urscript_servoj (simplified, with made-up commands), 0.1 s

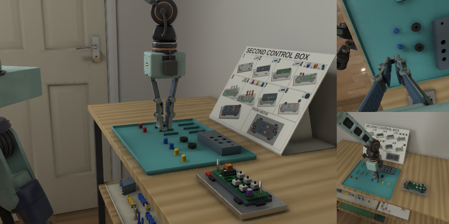R joints -39 37 -16 111 17 35 65, 440 207 92, -1 1 -100, 79 61 0, 11. Torso joints 398. Base. Camera 708 -655 338, -28 93 -24, 96 29 0
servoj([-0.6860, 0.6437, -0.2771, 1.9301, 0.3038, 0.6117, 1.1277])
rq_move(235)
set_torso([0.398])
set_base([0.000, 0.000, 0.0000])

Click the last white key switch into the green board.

servoj([-0.5861, 0.6700, -0.2817, 1.8579, 0.2929, 0.6550, 1.0453])
rq_move(255)
